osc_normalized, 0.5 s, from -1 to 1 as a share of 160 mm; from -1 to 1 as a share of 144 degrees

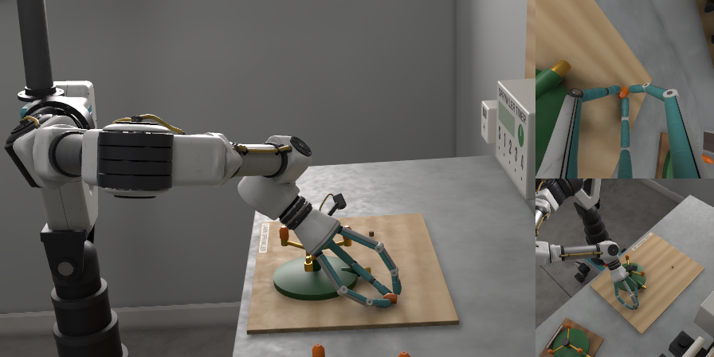R 632 -310 25, 69 -23 -68, 5 -93 36, 18, tips 0 -16 199, 13 8 199, -13 9 200. Base. Camera 451 -1544 718, -1 94 -35, 100 -2 -8

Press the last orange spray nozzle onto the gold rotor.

[0.000, 0.000, 0.000, 0.000, 0.000, 0.000, 0.98, 0.000, 0.027, -0.013, -0.034, -0.017, -0.014, 0.030, -0.017, -0.013, 0.000, 0.000, 0.000]
